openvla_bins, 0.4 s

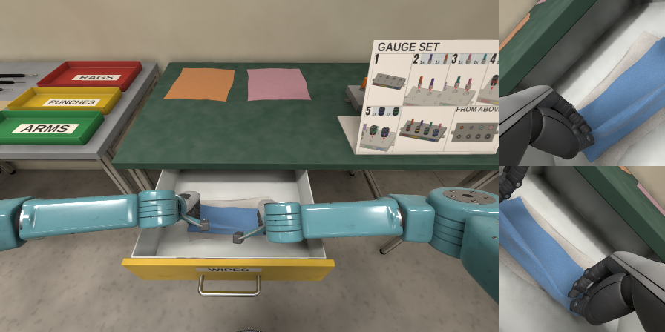R 44 177 598, 0 74 67, -3 -67 74, 0, tips 16 44 123, 25 54 125, 4 54 124. L -156 157 614, -1 74 67, -4 67 -74, 0, tips 16 -43 123, 19 -57 125, 4 -56 123. Base. Head 0 49. Camera 1312, 0 -66 -75

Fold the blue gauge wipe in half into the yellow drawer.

128 141 127 119 128 128 1 128 128 128 128 128 128 128 128 128 128 143 127 120 128 128 0 128 128 128 128 128 128 128 128 128 128 128 128 128 128
